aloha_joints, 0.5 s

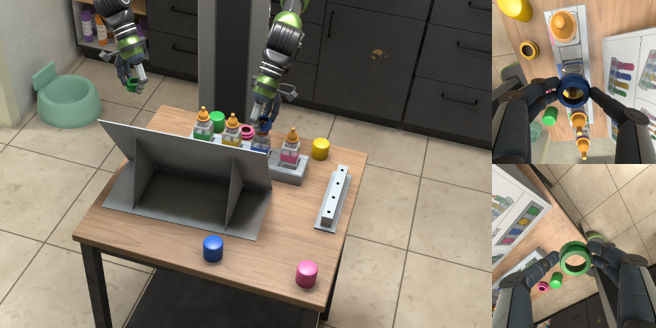R joints 7 -1 100 32 -74 126, 504 -220 201, 0 0 -100, -71 -70 0, 39, tips 0 -28 145, 12 26 146, -12 31 146. L joints -6 7 84 17 -54 154, 568 147 163, -1 -1 -100, 90 -44 0, 41, tips 0 30 145, 12 -28 146, -12 -29 146. Torso joints 844. Base. Camera 1981 179 1299, -74 -4 -68, -9 99 4
[-0.097, 0.120, 1.471, 0.291, -0.948, 2.692, 0.33, 0.000, 0.030, 0.145, 0.012, -0.028, 0.146, -0.012, -0.029, 0.146, 0.130, -0.019, 1.743, 0.556, -1.296, 2.195, 0.31, 0.000, -0.028, 0.145, 0.012, 0.026, 0.146, -0.012, 0.031, 0.146, 0.844, 0.000, 0.000, 0.000]

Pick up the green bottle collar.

[-0.097, 0.125, 1.423, 0.300, -0.906, 2.676, 0.21, 0.000, 0.006, 0.137, 0.012, -0.010, 0.141, -0.012, -0.009, 0.140, 0.129, -0.019, 1.744, 0.556, -1.296, 2.195, 0.19, 0.000, -0.006, 0.138, 0.012, 0.012, 0.142, -0.012, 0.007, 0.139, 0.844, 0.000, 0.000, 0.000]
